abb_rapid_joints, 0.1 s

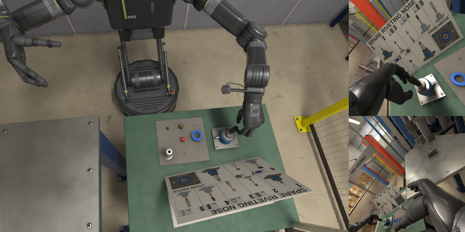R joints 39 71 14 122 -88 66 -85, 430 -279 388, 35 90 -24, 91 -39 -12, 96, tips 15 -12 123, 21 106 124, 4 106 125, -13 107 122, -28 104 102. L joints 79 44 -51 81 55 -82 28, 629 316 147, 0 -1 -100, -100 -3 0, 24, tips 12 -28 124, 24 -67 125, 6 -66 125, -10 -40 66, -22 -40 59. Torso joints 246. Base. Camera 825 -34 911, -33 13 -93, 17 98 7
T_ROB_R: MoveAbsJ [38.8,70.6,13.9,121.6,-88.4,66.3,-84.9], vmax, fine, tool0;
T_ROB_R: g_MoveTo 96.0;
T_ROB_R: Set_thumb [14.9,-12.0,123.1];
T_ROB_R: Set_index [21.1,105.7,124.2];
T_ROB_R: Set_middle [3.9,106.3,125.3];
T_ROB_R: Set_ring [-12.6,106.7,121.6];
T_ROB_R: Set_little [-28.2,104.4,102.2];
T_ROB_L: MoveAbsJ [79.2,44.4,-51.0,80.8,55.2,-82.5,27.8], vmax, fine, tool0;
T_ROB_L: g_MoveTo 23.9;
T_ROB_L: Set_thumb [12.2,-27.6,124.2];
T_ROB_L: Set_index [23.5,-66.6,125.3];
T_ROB_L: Set_middle [6.1,-66.2,125.4];
T_ROB_L: Set_ring [-9.8,-40.3,65.8];
T_ROB_L: Set_little [-21.6,-39.6,59.1];
Set_torso [246.5];
Set_base [0.0,0.0,0.0];

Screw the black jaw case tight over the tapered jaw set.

T_ROB_R: MoveAbsJ [38.8,70.6,13.9,121.7,-88.4,66.3,-84.7], vmax, fine, tool0;
T_ROB_L: MoveAbsJ [79.9,42.3,-51.4,79.4,54.4,-82.7,28.2], vmax, fine, tool0;
T_ROB_L: g_MoveTo 24.0;
T_ROB_L: Set_thumb [14.4,-27.4,124.5];
T_ROB_L: Set_middle [6.1,-66.3,125.2];
T_ROB_L: Set_ring [-9.8,-40.4,65.9];
T_ROB_L: Set_little [-21.4,-39.6,58.5];
